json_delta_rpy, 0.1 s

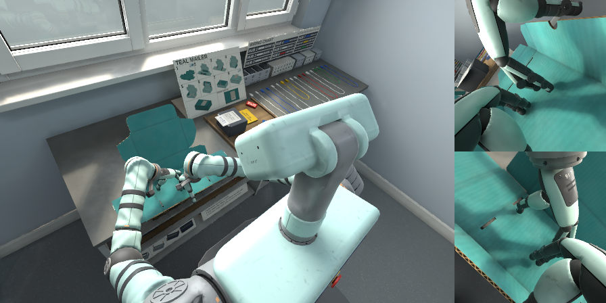R 428 -4 760, -39 7 -92, 92 -4 -39, 81, tips 13 -10 103, 18 88 105, 3 89 105. L 524 23 733, 7 -3 -100, 5 100 -2, 81, tips 12 6 103, 18 -89 104, 4 -87 106. Base. Camera 58 243 1537, 44 -50 -75, -63 -76 14

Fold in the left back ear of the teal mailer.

{"right": {"position": {"x": -0.1, "y": 0.2, "z": -5.3}, "rotation": {"roll": 0.0, "pitch": 0.4, "yaw": 0.0}}, "left": {"position": {"x": 0.1, "y": 0.2, "z": 1.2}, "middle": {"middle_x": -0.1, "middle_y": -1.1, "middle_z": -0.1}}}
